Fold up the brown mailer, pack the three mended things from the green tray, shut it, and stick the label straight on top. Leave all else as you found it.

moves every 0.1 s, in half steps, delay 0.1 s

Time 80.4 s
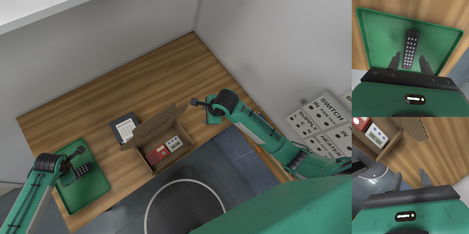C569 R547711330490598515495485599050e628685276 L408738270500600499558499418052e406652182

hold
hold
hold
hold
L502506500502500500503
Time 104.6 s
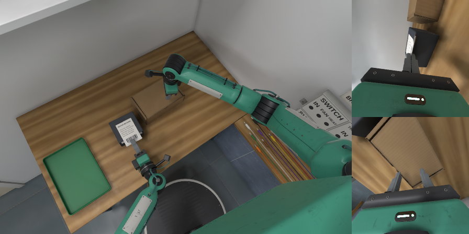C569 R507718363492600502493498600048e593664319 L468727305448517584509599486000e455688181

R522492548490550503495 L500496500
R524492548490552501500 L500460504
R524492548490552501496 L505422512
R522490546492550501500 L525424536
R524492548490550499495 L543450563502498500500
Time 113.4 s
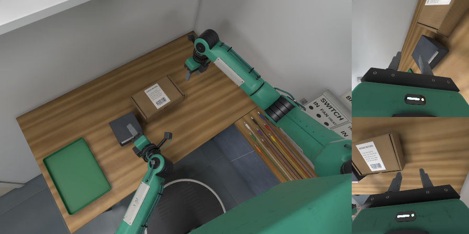C569 R534708377492599494580510560050e607665318 L470707312446542573539589477050e462690187

done
